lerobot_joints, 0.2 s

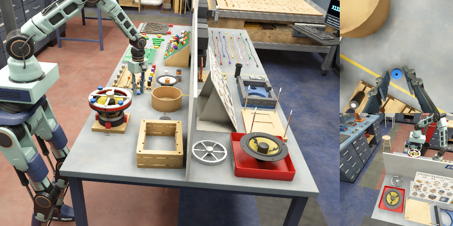R joints -28 51 10 93 -14 37 88, 468 313 24, 1 0 -100, -67 -74 0, 36. Torso joints 436. Base. Camera 757 -1196 831, -6 85 -53, 99 10 4
{"j1.pos": -28.1, "j2.pos": 51.0, "j3.pos": 10.4, "j4.pos": 92.7, "j5.pos": -13.6, "j6.pos": 37.3, "j7.pos": 87.7, "grip.pos": 26, "t1.pos": 436.1, "forward.pos": 0.0, "left.pos": 0.0, "turn_left.pos": 0.0}

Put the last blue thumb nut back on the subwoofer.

{"j1.pos": -28.1, "j2.pos": 51.0, "j3.pos": 10.4, "j4.pos": 92.7, "j5.pos": -13.6, "j6.pos": 37.3, "j7.pos": 87.7, "grip.pos": 15, "t1.pos": 436.1, "forward.pos": 0.0, "left.pos": -0.1, "turn_left.pos": 0.0}
